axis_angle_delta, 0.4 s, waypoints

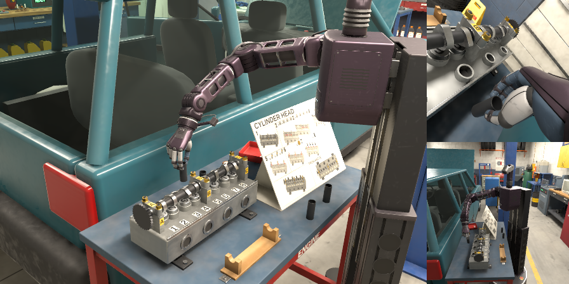R 511 6 945, 0 0 -100, 29 96 0, 19, tips 13 21 104, 20 53 105, 5 52 105, -8 34 53, -18 33 48. Base. Camera 214 1143 1559, 16 -90 -41, -98 -18 2

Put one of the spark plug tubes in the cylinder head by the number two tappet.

position: 2.1 14.0 5.6; rotation: 0.00 0.01 -1.00 19.0; gripper: 0.4; thumb: 0.0 0.4 -0.1; index: 0.0 -0.1 0.0; middle: 0.0 -0.3 -0.1; ring: 0.0 0.0 0.0; little: 0.1 0.0 0.1
base: 0.0 0.0 0.0
